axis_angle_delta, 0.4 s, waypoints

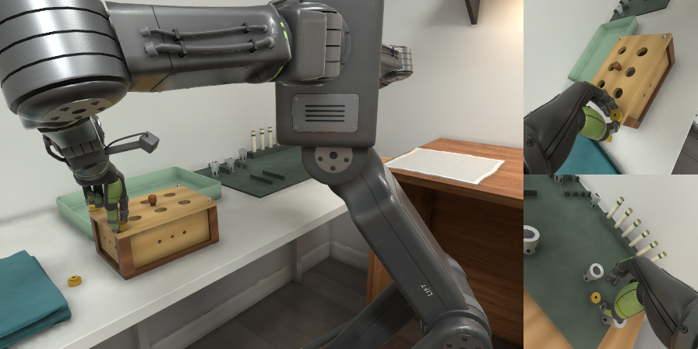R 50 -734 840, 0 0 -100, 98 -20 0, 35, tips 15 22 124, 24 72 125, 6 72 125, -10 40 66, -21 40 59. L 403 178 885, 0 1 -100, -41 91 1, 15, tips 14 -32 124, 24 -65 125, 6 -60 124, -9 -40 60, -21 -39 54. Base. Camera -26 768 1192, 22 -92 -31, -97 -22 -3

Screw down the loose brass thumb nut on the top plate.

right position: 0.0 0.0 0.0; rotation: -0.16 -0.98 -0.09 0.1; thumb: 0.0 0.0 0.0; index: 0.0 0.0 0.0; ring: 0.0 0.0 0.0; little: 0.0 0.0 0.0
left position: -0.3 -0.3 0.1; rotation: -0.02 0.01 -1.00 33.5; gripper: 0.0; thumb: 0.3 -1.2 -0.4; index: -0.2 0.9 -0.2; middle: 0.0 0.2 0.0; ring: -0.1 -0.1 -0.3; little: 0.0 -0.1 -0.2
base: 0.0 0.0 0.0
